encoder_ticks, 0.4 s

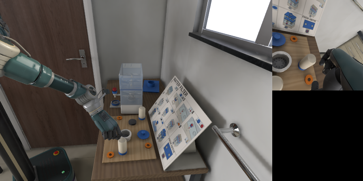R joints 24 91 -68 100 33 -54 116, 352 -571 104, 0 0 -100, 33 -95 0, 28, tips 16 17 106, 16 76 108, 6 43 74, -10 40 66, -21 39 60. Torso joints 794. Base. Camera 138 -1043 628, 53 70 -49, 80 -60 0
2316,3078,1279,3186,2421,1437,3371,28,16,17,106,16,76,108,6,43,74,-10,40,66,-21,39,60,794,0,0,2048

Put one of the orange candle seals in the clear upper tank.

2275,3016,1249,3092,2365,1490,3433,28,16,17,106,16,76,108,6,43,74,-10,40,66,-21,39,59,794,0,0,2048
